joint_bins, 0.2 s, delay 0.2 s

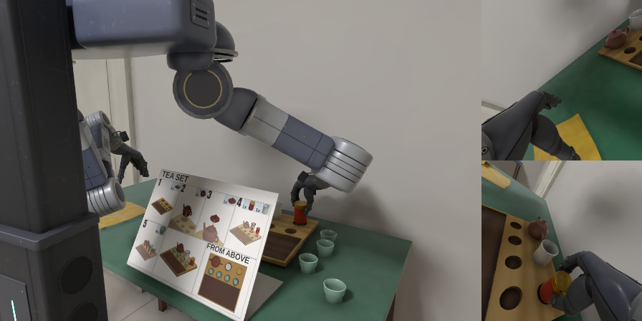R joints 62 62 -91 60 113 -47 -70, 575 -299 80, 14 15 -98, 66 72 21, 39, tips 15 19 124, 24 73 125, 7 74 125, -10 42 56, -22 41 51. L joints -34 20 69 117 9 -98 -45, 422 289 156, 0 0 -100, -98 17 0, 96, tips 15 12 123, 21 -106 124, 4 -106 125, -13 -107 122, -28 -104 102. Torso joints 632. Base. Camera -430 -507 470, 90 39 -22, 40 -92 0

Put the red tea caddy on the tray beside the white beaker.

127 127 128 127 128 128 127 64 128 128 128 128 128 128 128 128 128 128 128 128 128 128 128 128 128 128 128 128 128 128 255 128 128 128 128 128 128 128 128 128 128 128 128 128 128 128 128 128 128 128
